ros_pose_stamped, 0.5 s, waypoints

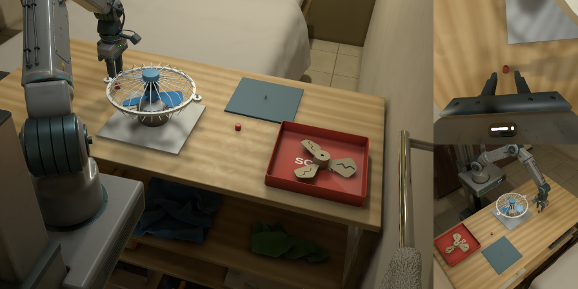R 644 155 52, 1 -1 -100, -100 5 -1, 38. Base. Camera -529 -447 816, 76 17 -63, 24 -97 4
pose: {position: {x: 0.6440, y: 0.1545, z: 0.0518}, orientation: {x: -0.690, y: 0.723, z: -0.005, w: 0.001}}
gripper: {position: 0.0380}
base: {forward: 0.0000, left: 0.0000, turn_left: 0.000}

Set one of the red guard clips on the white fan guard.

pose: {position: {x: 0.6433, y: 0.1539, z: 0.0167}, orientation: {x: -0.690, y: 0.723, z: -0.002, w: 0.003}}
